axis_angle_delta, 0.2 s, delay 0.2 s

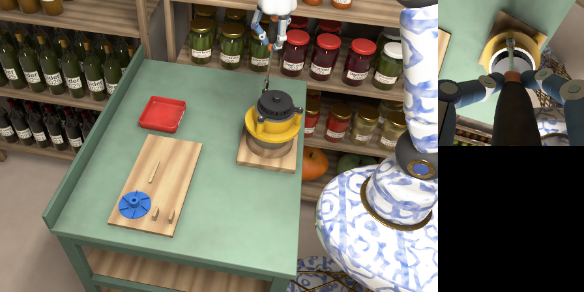R 396 -294 326, -2 -1 -100, -100 5 2, 19, tips 0 -15 146, 16 10 146, -15 9 147. Base. Camera 386 595 879, 10 -67 -73, -98 -18 3

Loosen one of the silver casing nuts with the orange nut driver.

position: 0.0 0.0 -0.9; rotation: 0.02 0.03 1.00 12.6; gripper: 0.4; thumb: 0.1 1.1 -0.5; index: -2.6 -1.1 -1.6; middle: 2.6 -0.9 -1.5
base: 0.0 0.0 0.0
